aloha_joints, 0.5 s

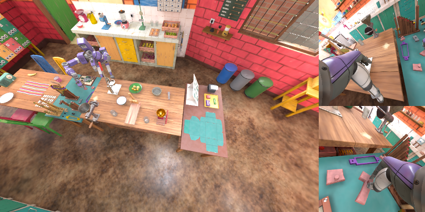R joints -33 126 71 89 81 -55 33, 660 -277 853, 0 -1 -100, 100 9 0, 2, tips 15 35 124, 16 59 126, 7 45 63, -10 43 56. L joints 142 17 -52 82 62 -115 52, 580 49 1093, 0 0 -100, -100 0 0, 96, tips 15 12 123, 21 -106 124, 4 -106 125, -13 -107 122. Torso joints 231. Base. Camera 2149 585 2298, -44 14 -89, 33 94 -1
[2.480, 0.289, -0.915, 1.439, 1.076, -2.005, 0.910, 1.00, 0.015, 0.012, 0.123, 0.021, -0.106, 0.124, 0.004, -0.106, 0.125, -0.013, -0.107, 0.122, -0.577, 2.195, 1.244, 1.545, 1.418, -0.960, 0.584, 0.02, 0.015, 0.035, 0.124, 0.016, 0.059, 0.126, 0.007, 0.045, 0.063, -0.010, 0.043, 0.056, 0.231, 0.000, 0.000, 0.000]

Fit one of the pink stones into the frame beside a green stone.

[2.481, 0.289, -0.914, 1.439, 1.076, -2.006, 0.911, 1.00, 0.015, 0.012, 0.123, 0.021, -0.106, 0.124, 0.004, -0.106, 0.125, -0.013, -0.107, 0.122, -0.596, 2.028, 1.317, 1.714, 1.813, -0.939, -0.178, 0.01, 0.016, 0.050, 0.120, 0.018, 0.045, 0.121, 0.007, 0.045, 0.063, -0.010, 0.042, 0.056, 0.232, 0.000, 0.000, 0.000]
